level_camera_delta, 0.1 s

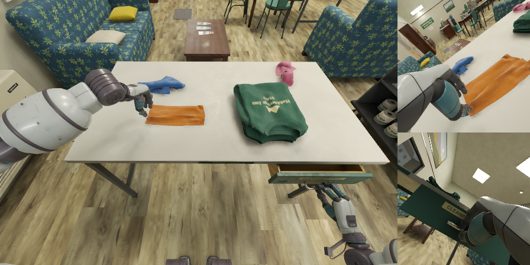R 538 719 192, -4 54 84, -1 -84 54, 3, tips 21 48 153, 30 71 155, 5 71 155. L -239 529 499, 1 100 3, -13 3 -99, 30, tips 21 -32 153, 30 -83 154, 6 -83 154. Base. Head 0 55. Camera 1423, 0 82 57, 100 0 0

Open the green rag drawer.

R500499472500500500497t502522491i500483493m501491496 L500500499500500500499t500500500i500500500m500499500 B500500500 E500499
